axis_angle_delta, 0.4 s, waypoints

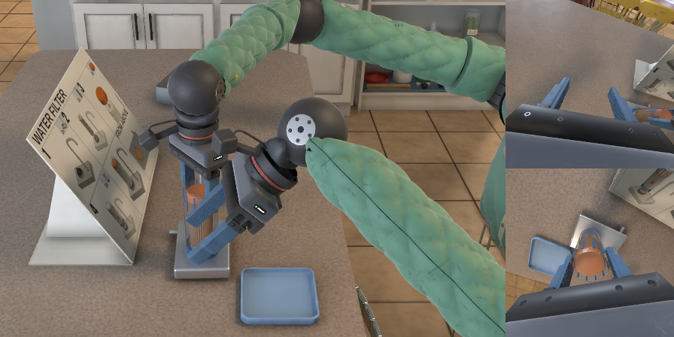R 805 202 145, 0 0 -100, 59 -80 0, 58. L 795 449 249, 71 6 -71, 8 -100 0, 72. Camera 749 1159 781, -3 -86 -52, -100 3 1

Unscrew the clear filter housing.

right position: -0.2 -0.2 0.0; rotation: -0.01 0.00 1.00 53.5; gripper: 4.8
left position: 0.0 -0.1 0.0
